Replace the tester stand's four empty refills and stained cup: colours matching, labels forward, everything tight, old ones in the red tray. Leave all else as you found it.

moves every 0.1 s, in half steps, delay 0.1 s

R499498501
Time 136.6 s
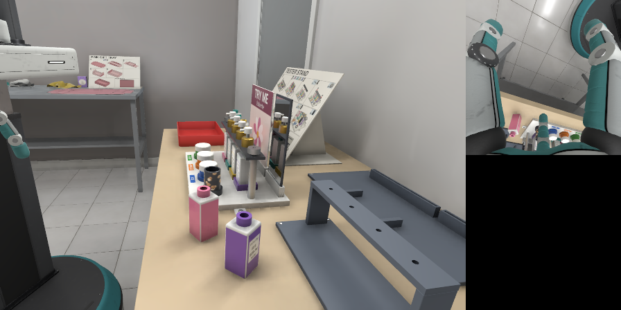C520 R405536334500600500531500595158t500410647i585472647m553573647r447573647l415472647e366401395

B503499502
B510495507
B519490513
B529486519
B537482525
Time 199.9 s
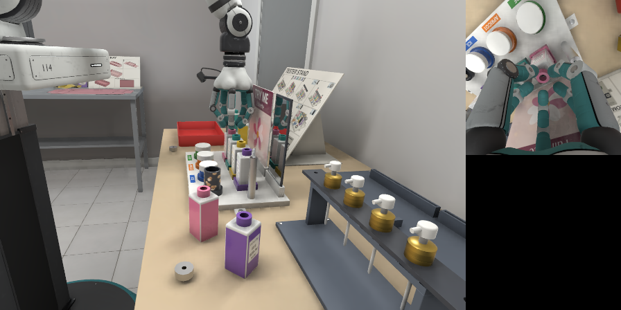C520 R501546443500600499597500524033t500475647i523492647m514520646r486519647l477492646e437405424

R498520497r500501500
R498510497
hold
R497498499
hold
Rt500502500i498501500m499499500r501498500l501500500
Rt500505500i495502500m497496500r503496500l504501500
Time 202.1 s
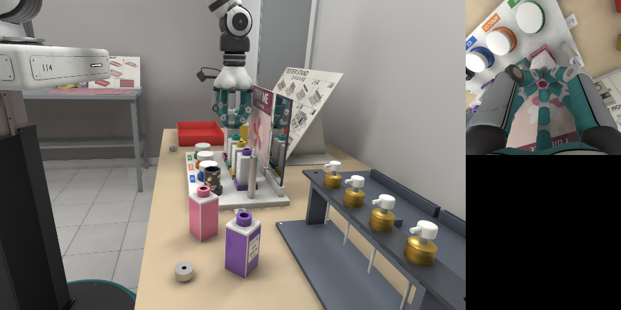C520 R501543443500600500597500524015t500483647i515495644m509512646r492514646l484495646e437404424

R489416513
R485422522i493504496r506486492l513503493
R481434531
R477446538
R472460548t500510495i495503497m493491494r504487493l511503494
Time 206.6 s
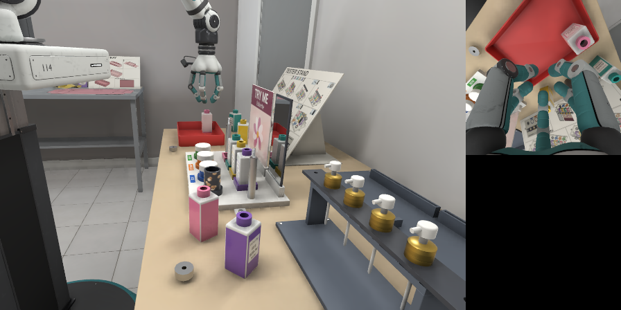C520 R478538507500600501599500513035t500475647i524492647m515521647r485520647l476492647e425407451

R507476373498522501500
R507480373497524499500
R508482370497524499500
R508484370500524500500
R508488370500526500500
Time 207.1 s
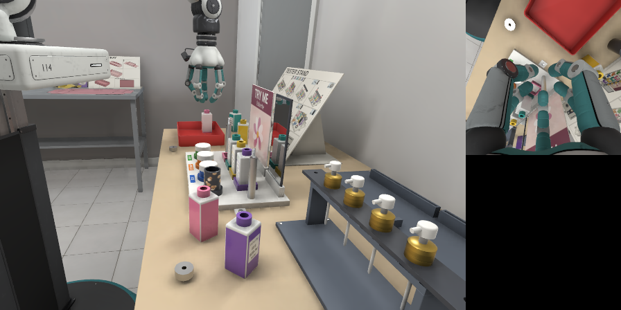C520 R481532469500600500599500489034t500475647i524492647m515520647r485520647l476492647e421396432

R508490370497526499500
R510492369497526499500
R510494369498526501500
R510496369498528501500
R508498370497528499500
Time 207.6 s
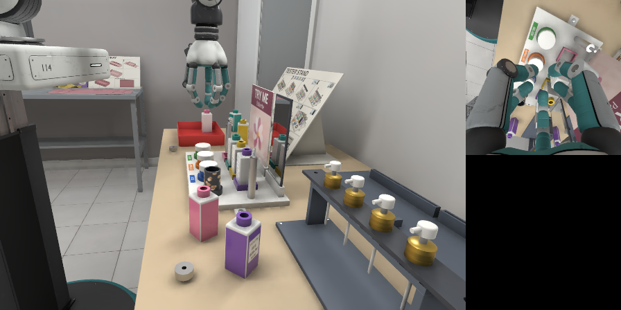C520 R484530433500600501593501464034t500475647i524492647m515520647r485520647l476492647e417392417

R508500370497530499500
R510500369497530499500
R510504369498530501500
R509506367498530501500
R509512367497532499500
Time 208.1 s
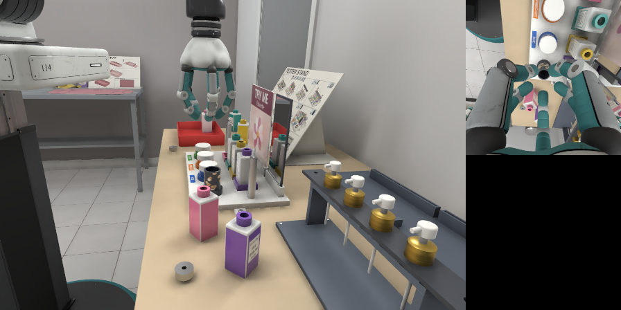C520 R486530402500600501581501442034t500475647i524492647m515520647r485520647l476492647e418392406

R508516370497536499500
R507524373497538499500
R507532377497538499500
R505542394497536499500
R504546420498532501500
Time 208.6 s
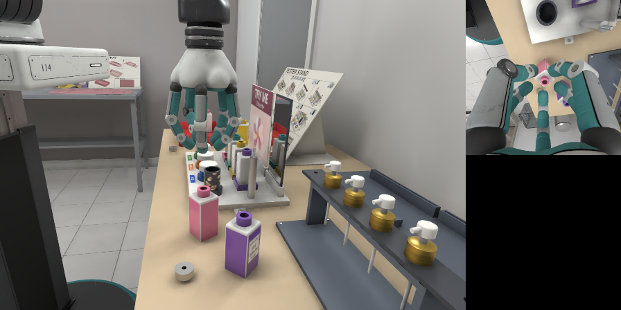C520 R489537364500600501555501416034t500475647i524492647m515520647r485520647l476492647e426397391

R502544453498520501500
R501538481499508498500
R498522497
hold
hold
